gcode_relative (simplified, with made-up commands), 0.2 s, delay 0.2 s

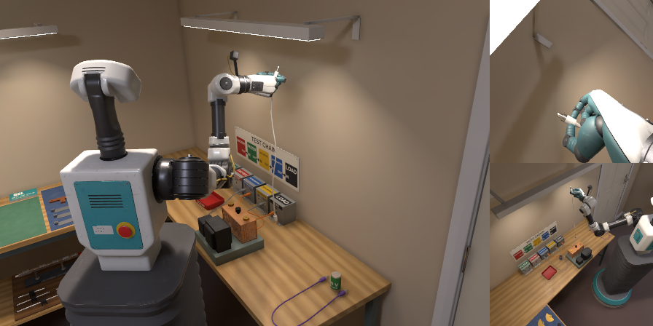R 540 -412 697, 89 -45 2, -44 -88 -19, 2, tips 18 35 105, 18 58 107, 7 45 63, -10 43 56, -22 42 51. Base. Camera -875 -427 997, 91 10 -41, 8 -99 -6

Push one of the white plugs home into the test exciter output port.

G91 G1 X-0.2 Y-0.5 Z0.0 A0.0 B0.0 C0.0 S0.0
